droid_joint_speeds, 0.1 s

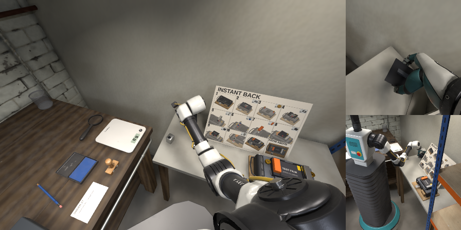R joints 23 15 80 -5 -70 31, 557 -390 904, 1 0 -100, 85 -53 1, 75, tips 15 3 125, 24 93 126, 6 93 125, -10 42 56, -22 42 51. Torso joints 433. Base. Head -26 46. Camera 66 -40 1537, 63 -30 -72, -44 -90 0

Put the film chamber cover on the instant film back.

[-0.44, 0.15, 1.17, 0.35, -0.61, -0.26, 0.37, 0.000, 0.000, 0.000, 0.000, 0.000, 0.000, 0.000, 0.000, 0.000, 0.000, 0.000, 0.000, 0.000, 0.000, 0.000, 0.000, 0.000, 0.000, 0.00, 0.00, 0.00]
